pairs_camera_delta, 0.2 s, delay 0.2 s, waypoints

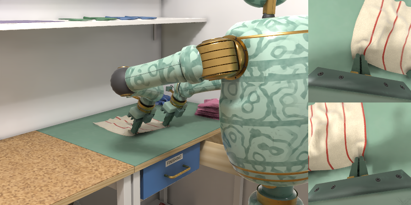R 54 93 1671, -36 75 56, 72 -16 67, 2. L -81 115 1551, -35 77 53, 68 -19 71, 2. Base. Camera 1312, 0 -97 -24

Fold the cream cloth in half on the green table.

R: position x=+5 y=-5 z=-1 rotation rx=-0.4 ry=+0.7 rz=-0.8 grip=+2 | L: position x=+0 y=-5 z=-3 rotation rx=-0.5 ry=-1.1 rz=+0.2 grip=+2 | base forward=+0 left=+0 turn_left=+0.0
